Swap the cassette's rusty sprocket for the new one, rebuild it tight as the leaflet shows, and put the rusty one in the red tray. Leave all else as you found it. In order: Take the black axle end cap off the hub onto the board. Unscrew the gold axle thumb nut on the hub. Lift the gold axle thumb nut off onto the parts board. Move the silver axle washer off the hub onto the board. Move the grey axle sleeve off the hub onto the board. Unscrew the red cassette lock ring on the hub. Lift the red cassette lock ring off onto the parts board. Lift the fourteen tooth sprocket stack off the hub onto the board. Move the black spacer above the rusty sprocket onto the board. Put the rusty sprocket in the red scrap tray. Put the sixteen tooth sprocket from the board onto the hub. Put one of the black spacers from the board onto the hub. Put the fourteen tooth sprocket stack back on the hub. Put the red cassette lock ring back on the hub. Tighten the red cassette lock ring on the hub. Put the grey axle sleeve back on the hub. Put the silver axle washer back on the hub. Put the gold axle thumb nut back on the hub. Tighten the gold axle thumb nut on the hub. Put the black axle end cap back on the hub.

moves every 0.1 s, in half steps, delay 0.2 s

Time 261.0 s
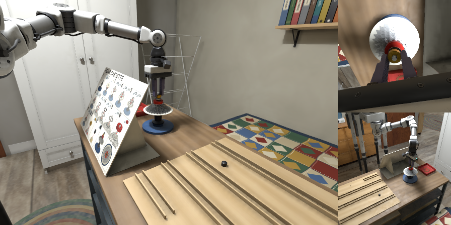C522 R489547436500600499417500445025e400475434

R498500499500608500500e497528507
R498500499498608499500
R499500497498608499500
R499500497500608500500
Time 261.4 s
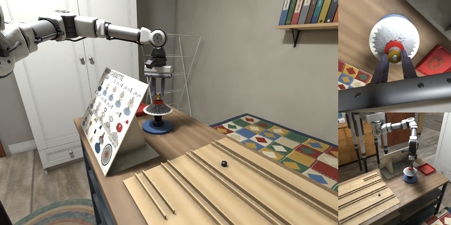C522 R490547436500600499402500522025e400480435

R499500497498608499500
R498500499498608499500
R498500499499608497500
R498500499499608497500
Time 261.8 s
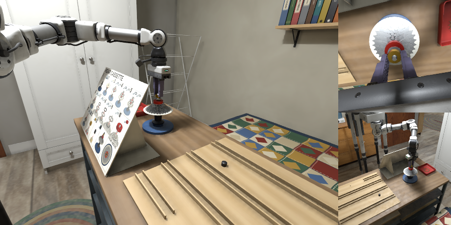C522 R490547435500600499448501586025e400484436

R498500499500608500500
R498500499500608500500
R498500499500608500500
R497500501500608500500e501520503
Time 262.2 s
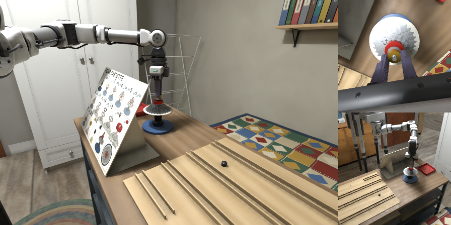C522 R490547435501600499526501596025e399487436

R497500501500608500500
R499500502500608500500
R499500502500608500500
R499500502501608498500
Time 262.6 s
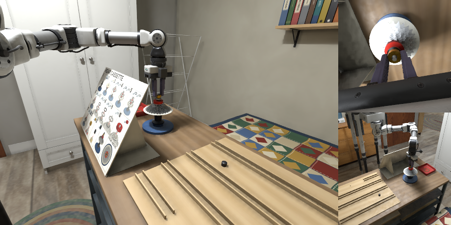C522 R489548435501600499588500548025e399491437

R499500502501608498500
R499500502501608498500
R500500500501608498500
R500500500501608498500
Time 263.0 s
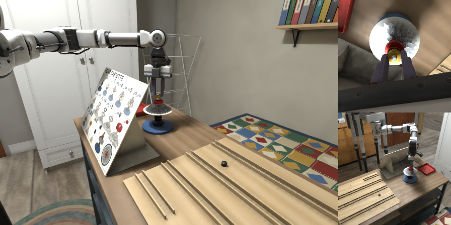C522 R489548435500600499595499469025e399493437

R502500501501606498500e502514501
R502500501499586497500
R502500501499562497500
R502500501500534500500
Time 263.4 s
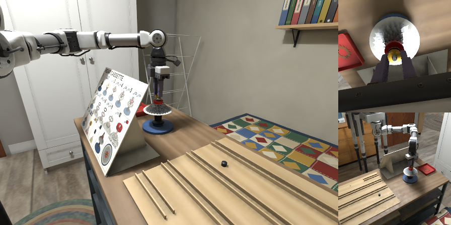C522 R489548435500600499546499411025e399495437

hold
hold
R502500501500500500514
R502500501500500500508
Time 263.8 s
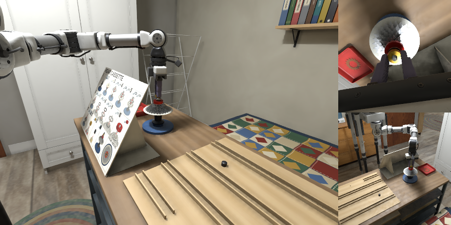C522 R489548435500600499526499403025e400496437

hold
hold
hold
hold
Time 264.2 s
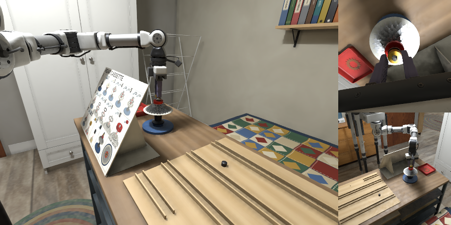C522 R489548435500600499525499403033e400496437

R498500499500496500500
R498500499500478500500
R500500500500454500500
R500500500500426500500
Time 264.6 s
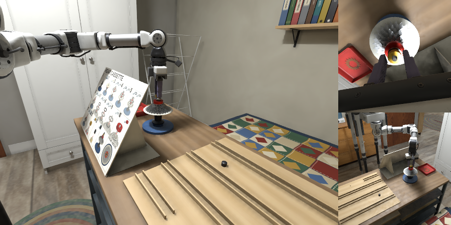C522 R489548435500600499529499404033e400496437

R500500500500406500500
R500500500500398500500
R500500500500396500500
R500500500500394500500
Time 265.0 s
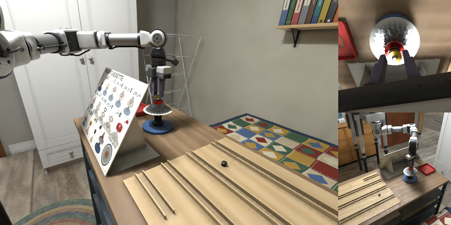C522 R489548435500600499577499436033e399495437

R500500500500394500500
R500502500500396500500
R500502500498396499500
R500500500498396499500
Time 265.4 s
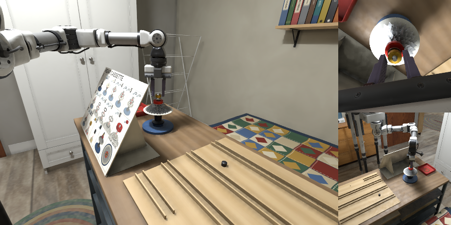C522 R489548435500600499600500509033e399492437

R500500500500394500500e498492499
R500500500499394502500
R500500500499396502500
R500500500500396500500
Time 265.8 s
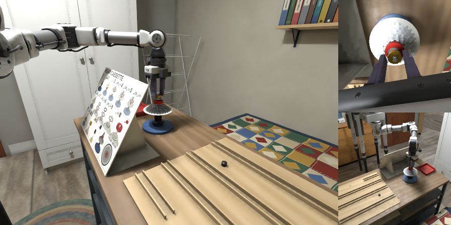C522 R489548435501600499564500577033e399490437

R501500498500396500500
R500500500500394500500
R500502500500394500500
R500500500500396500500
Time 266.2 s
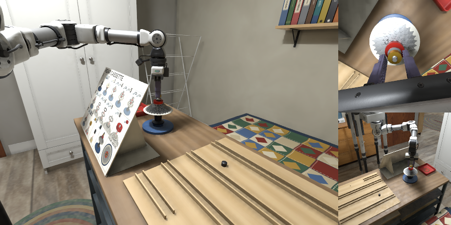C522 R489548435501600499491501600033e399488436

R500500500499396502500
R500500500499396502500
R500500500500394500500e501490498
R500500500500394500500
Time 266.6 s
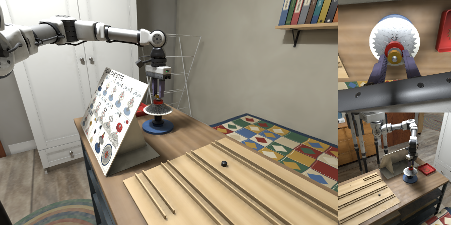C522 R489548435500600499423501564033e399484436

R498502499500396500500
R500502500499396502500
R500500500499394502500
R500500500500394500500
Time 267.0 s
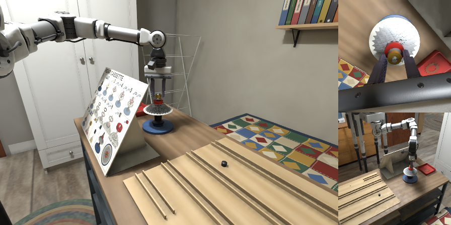C522 R489548435500600499400500491033e399481435

R499500502500400500500
R500500500499418502500
R500500500499440502500
R500500500500468500500
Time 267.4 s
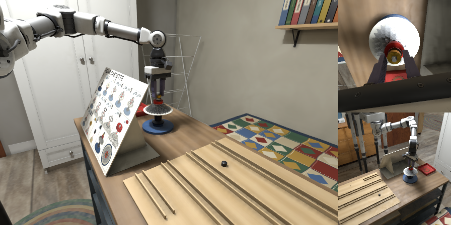C522 R489548435500600499433499425033e400477434

hold
R500500500500498500500
R500500500500500500467
hold
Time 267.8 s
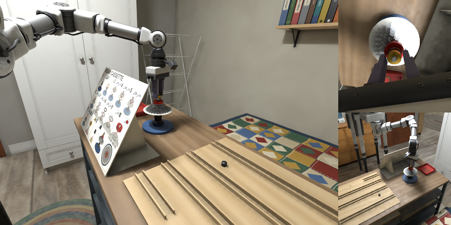C522 R489548435500600499451499413033e400475433

hold
hold
hold
hold
hold
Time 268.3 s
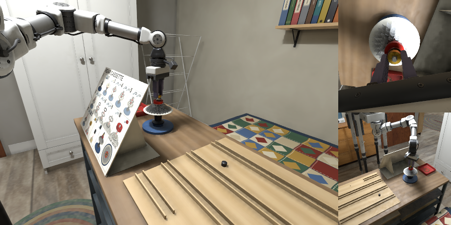C522 R489548435500600499450499413025e400475433

hold
R500500500500522500500
R500500500500548500500
R500500500500574500500
R500500500500594500500
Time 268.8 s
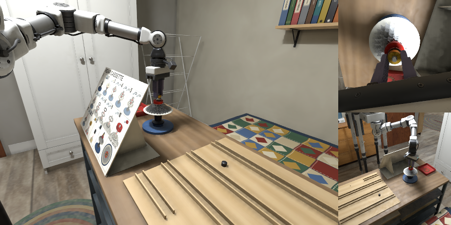C522 R489548435500600499441499419025e400475434

R500500500501602498500
R501500498501604498500e495526506
R499500497501604498500
R499500497501604498500
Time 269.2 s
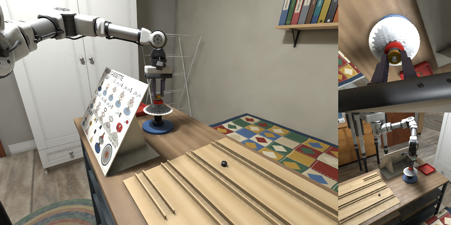C522 R489548436500600499403500476025e400478435

R498500499500606500500
R498500499498606499500
R498500499498606499500
R498500499500606500500
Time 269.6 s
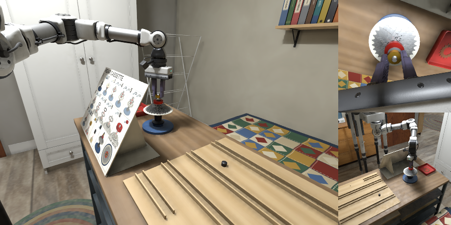C522 R490548436500600500414500551025e400483436

R498500499498604499500
R498500499498604499500
R498500499498604499500e494522504
R498500499498606499500
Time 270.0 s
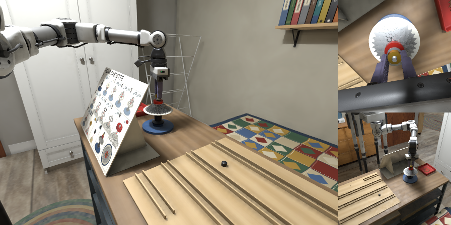C522 R490548435500600500476500597025e399486436

R498500499498606499500
R498500499500604500500
R498500499500604500500
R500500500498606499500
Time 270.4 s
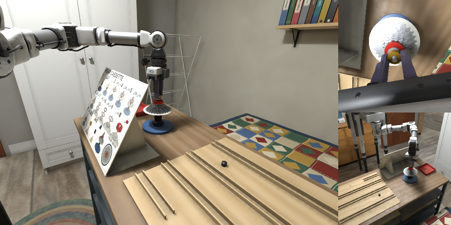C522 R490548435500600499551500586025e399490437

R499500502498606499500
R499500502501604498500
R499500502501604498500
R500500500500606500500e499518502
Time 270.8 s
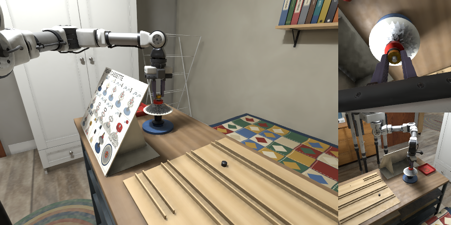C522 R489549435500600499597500524025e399492437

R500500500501606498500
R500500500501604498500
R500500500500604500500
R500500500498602499500
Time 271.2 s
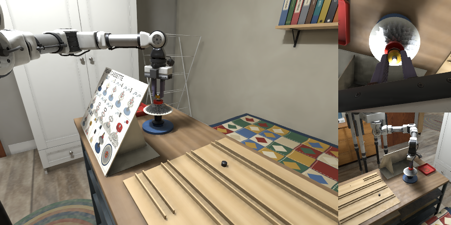C522 R489549435500600499586499448025e399495437

R500500500498584499500
R500500500500560500500
R502500501498532499500
hold
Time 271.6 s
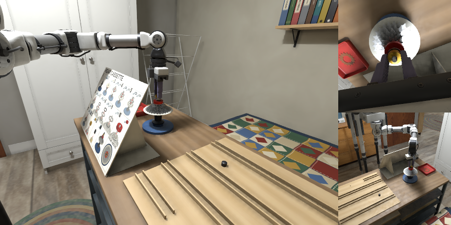C522 R489549435500600499535499406025e399496437

R500500500501502498500
hold
hold
R502500501500500500514
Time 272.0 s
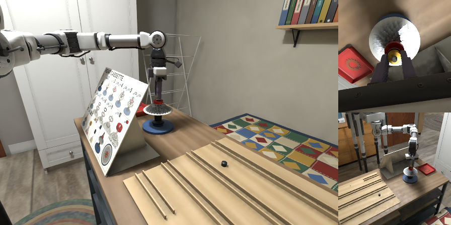C522 R489549435500600499526499403025e399496437

R502500501500500500508
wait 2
R500500500
hold
R500500500500496500500
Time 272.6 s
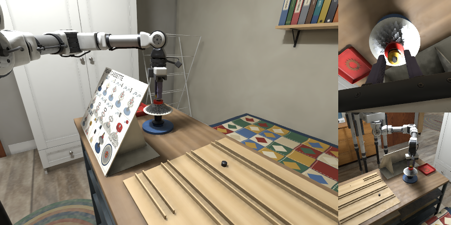C522 R489549435500600499526499403032e400496437

R500500500500478500500
R500500500500454500500
R500500500500426500500
R500500500498406499500
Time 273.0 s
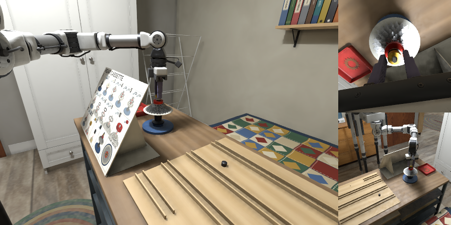C522 R489549435500600499532499405033e399496437

R500500500498398499500
R500500500499396502500
R500500500499396502500
R500500500500396500500
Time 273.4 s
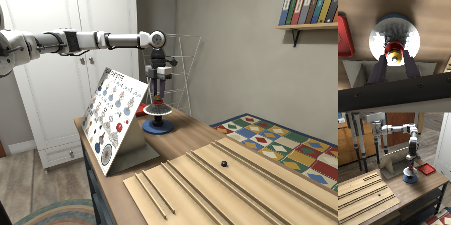C522 R489549435501600499583498444033e399494437

R500500500500394500500e500500500
R500500500500394500500
R500502500500396500500
R500500500500396500500
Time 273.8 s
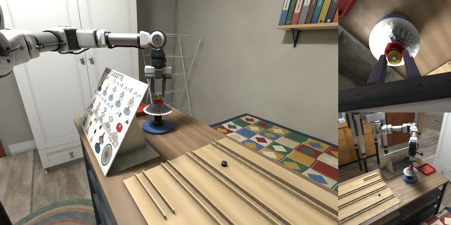C522 R489549435501600499598500519033e399493437

R500500500500394500500
R498500499499394502500
R500500500499396502500
R500500500500396500500
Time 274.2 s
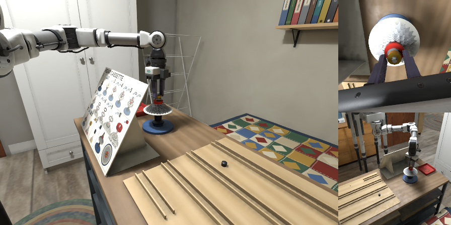C522 R489549436501600499556500583033e399491437

R500500500500396500500
R500500500500394500500
R500500500500394500500
R500500500500396500500
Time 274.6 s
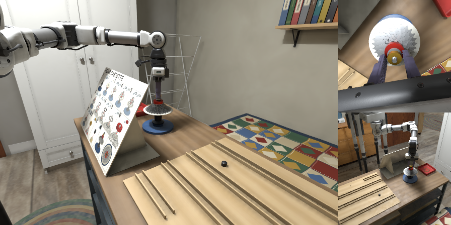C522 R489549435500600499482501598033e399488437

R500500500500396500500
R500500500499394502500
R501500498499394502500
R500500500500396500500
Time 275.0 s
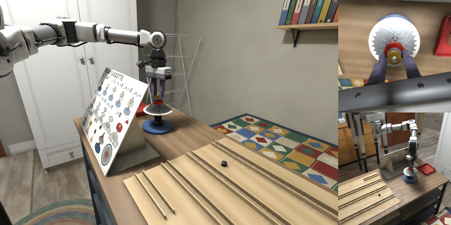C522 R489549436501600499417501556033e399485436

R498500499500396500500
R498502499500396500500
R500500500499396502500
R500500500499398502500
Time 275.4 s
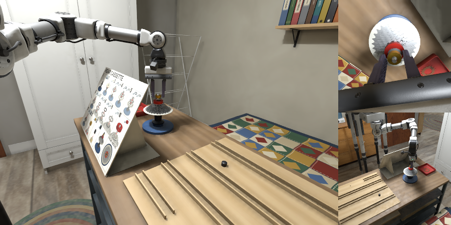C522 R489549435500600499402500481033e400481435

R500500500500416500500
R500500500500440500500
R500500500500468500500
hold
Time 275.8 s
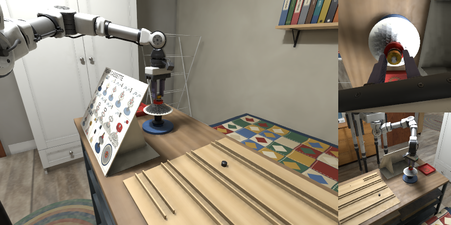C522 R489549435500600499438499421033e400477434

hold
R500500500500500500467
hold
hold
hold
